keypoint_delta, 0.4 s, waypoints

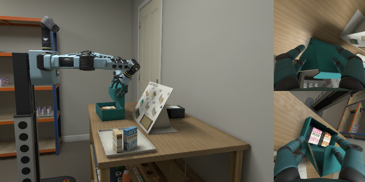R -136 202 1398, -53 81 27, -56 -57 60, 71, tips 19 -44 131, 19 44 131, -19 42 131, -19 -44 131. L -148 204 1666, 5 98 -21, 67 -19 -72, 74, tips 19 45 131, 19 -45 131, -19 -45 131, -19 44 131. Base. Camera 414, 0 14 99, 100 -1 0

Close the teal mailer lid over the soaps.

R482503514506504495506504509t500500500i500500500m500496501r500500500 L475520475504499497496501503t500499500i500499500m500500500r500500500 B499500500
